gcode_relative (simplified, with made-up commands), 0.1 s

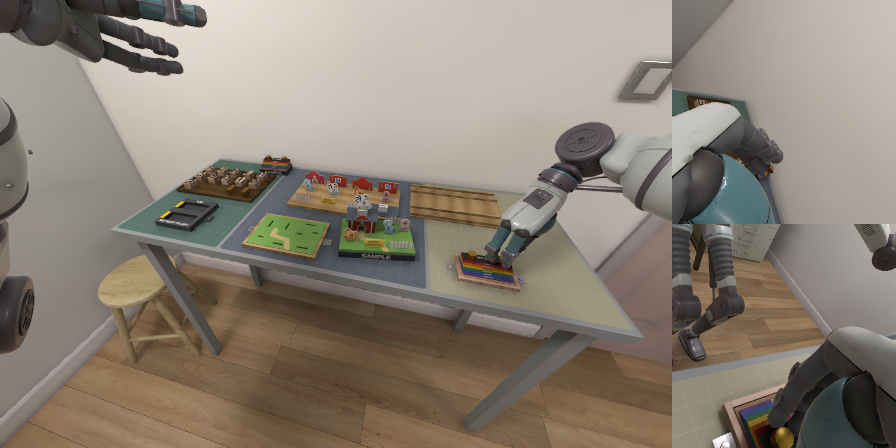R 701 -322 48, 0 0 -100, -54 84 0, 20, tips 19 37 153, 33 74 154, 9 80 155. L 657 299 446, 76 -62 -21, -54 -77 33, 119, tips 21 14 152, 30 -130 154, 6 -130 154. Base. Camera 250 12 454, 78 11 -62, 14 -99 0

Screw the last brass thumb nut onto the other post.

T1 G91 G1 X0.0 Y0.0 Z0.0 A0.0 B0.0 C0.0 S31.7
T1 M100 (thumb) 0.9 0.7 0.0
T1 M100 (index) 0.0 0.9 -0.3
